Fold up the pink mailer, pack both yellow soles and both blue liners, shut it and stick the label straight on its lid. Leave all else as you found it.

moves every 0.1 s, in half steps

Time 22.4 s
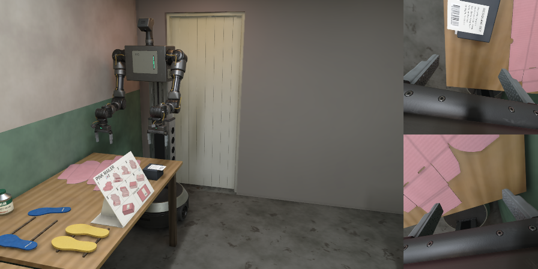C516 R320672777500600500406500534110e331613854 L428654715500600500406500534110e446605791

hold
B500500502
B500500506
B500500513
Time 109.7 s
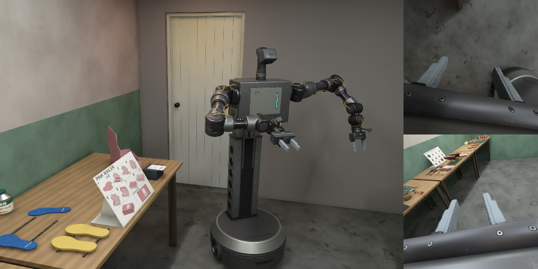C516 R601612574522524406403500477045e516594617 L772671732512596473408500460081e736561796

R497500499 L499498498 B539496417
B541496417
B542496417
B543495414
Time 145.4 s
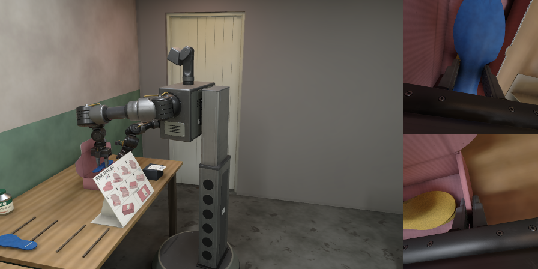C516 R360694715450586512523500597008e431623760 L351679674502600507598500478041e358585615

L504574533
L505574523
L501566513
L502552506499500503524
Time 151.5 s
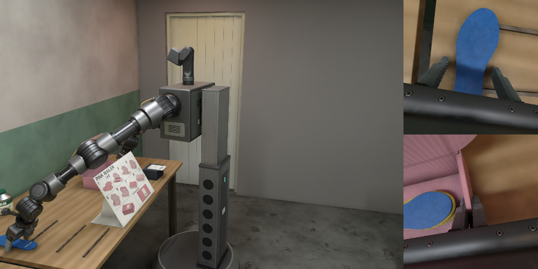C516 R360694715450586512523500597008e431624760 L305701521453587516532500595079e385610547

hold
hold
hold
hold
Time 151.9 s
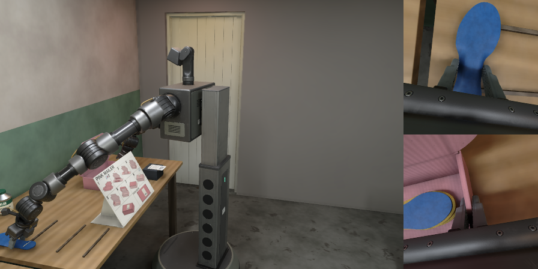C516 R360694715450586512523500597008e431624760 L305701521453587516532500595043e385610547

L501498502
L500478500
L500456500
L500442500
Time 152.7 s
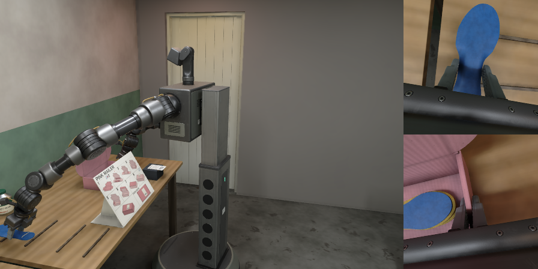C516 R360694715450586512523500597008e431624760 L305690521453587515532500595042e387595537

hold
hold
L516488540500510500500
L532478579500522500500
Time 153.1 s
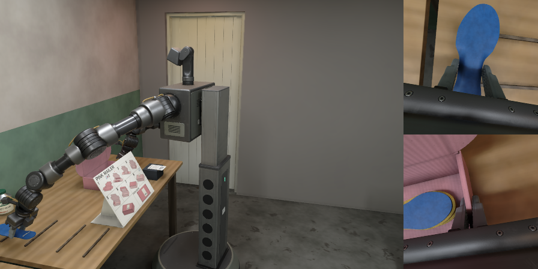C516 R360694715450586512523500597008e431624760 L307689525454587517535500594042e388594536

L543474605500530500500
L546478610500532500500e525456468
L547482615502532499500e521464477
L547482615502532499500e515472483
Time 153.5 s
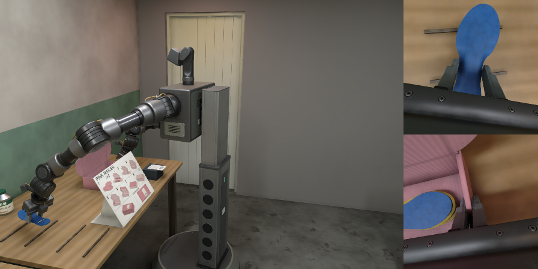C516 R360694715450586512523500597008e431624760 L315685546458587526554500584042e394585529

L547484615502532499500
L548484612500532500500
L546484613500532500500
L546482613500532500500
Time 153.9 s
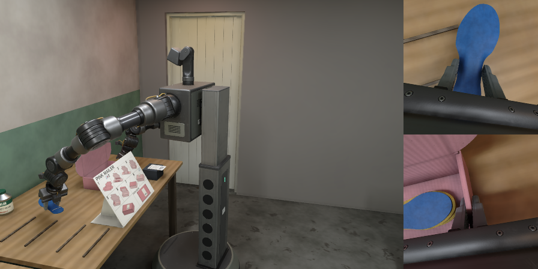C516 R360694715450586512523500597008e431624760 L324682568464587534570501571042e395582527

L546484613502532499500
L548484612502532499500
L548484612502532499500
L546482610500532500500e472500523
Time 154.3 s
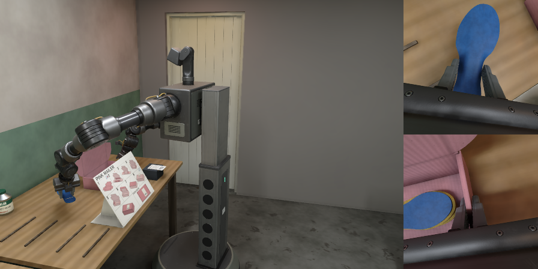C516 R360694715450586512523500597008e431624760 L332679586472587540582500557042e393582528

L542484611500532500500e464500530
L541486614501532497500e459502536
L537490614501530497500e454508543
L532490614500530500500e451510550
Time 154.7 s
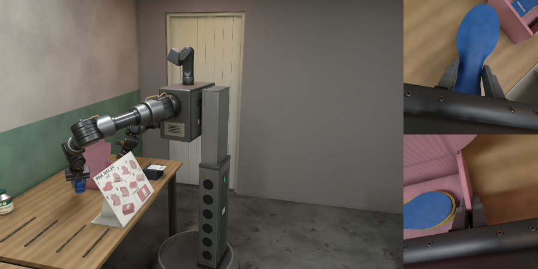C516 R360694715450586512523500597008e431624760 L340676608481587545592500539042e386583535

L529494617500532500500e446512560
L525496617500532500500e442512570
L519500619502532499500e440514581
L516502618500532500500e442512587
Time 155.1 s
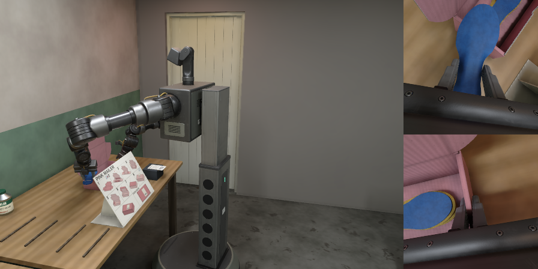C516 R360694715450586512523500597008e431624760 L345676630491587548598500519042e375585548

L513502617500532500500e444512595
L514500619500532500500e449514599
L511502618500530500500e453512606
L513504617500530500500e458508610
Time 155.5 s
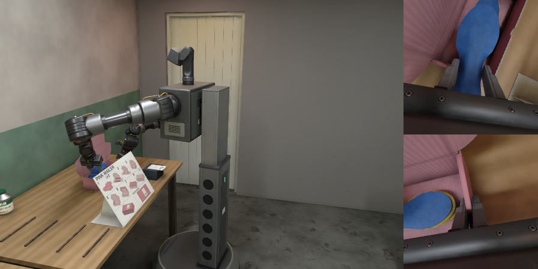C516 R360694715450586512523500597008e431624760 L347676653502587549600500498042e365587567

L511502618500530500500
L513506613500530500500
L511528588500522500500
L509552558500512500500
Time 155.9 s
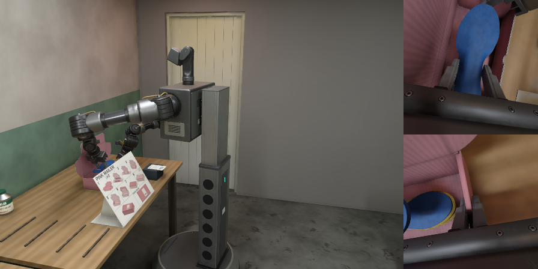C516 R360694715450586512523500597008e431624760 L350680675511587548598499478042e359590588

L507568533
L505568523
L504562514
L500548507501500502523
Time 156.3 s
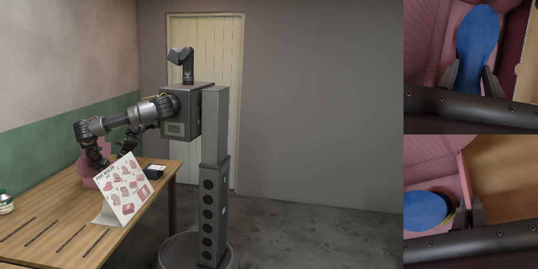C516 R360694715450586512523500597008e431624760 L351691680512587548597499477042e360598596

L499528503
hold
hold
hold
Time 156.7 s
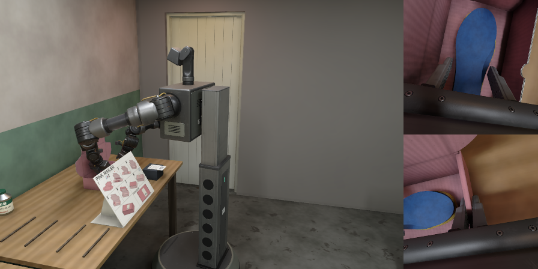C516 R360694715450586512523500597008e431624760 L350694680512587548597500477065e361601597

L500500500
hold
hold
L503466498e490472495
L506430498500500500493
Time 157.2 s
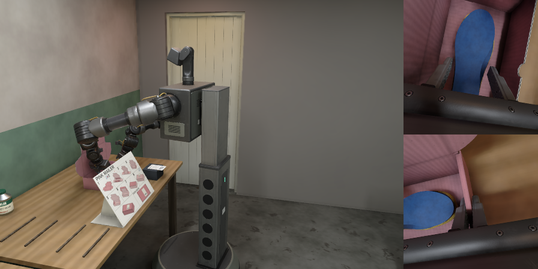C516 R360694715450586512523500597008e431624760 L351691680511587548597500477065e361600596

L507398496502500499500
L512394492503502498481
L514390491
R502500506 L517390489505504497489
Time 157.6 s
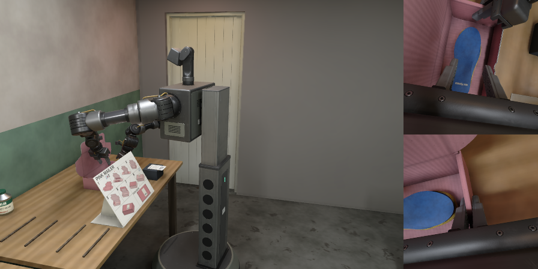C516 R360694715450586512523500597008e431624760 L353670678512586550597500476040e358588589

R504502536499494498500 L516388488508504497500e498438459
R505502571499490498500 L511388484508504497491e501436457
R506502596501488497500 L499388477508504497500e508438450
R507502600501488497500 L487394468510506496500e511444446
